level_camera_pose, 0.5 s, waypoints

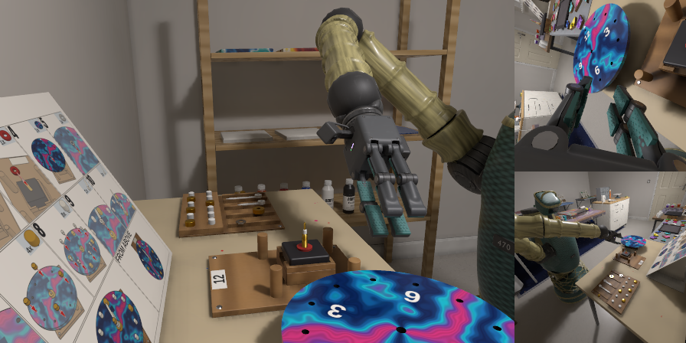R 171 177 457, 5 58 -81, -12 81 58, 36. Camera 284, -1 25 97, 100 2 0
R543544364505558419488581558036

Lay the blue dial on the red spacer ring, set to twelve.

R552554358477520405502598520036
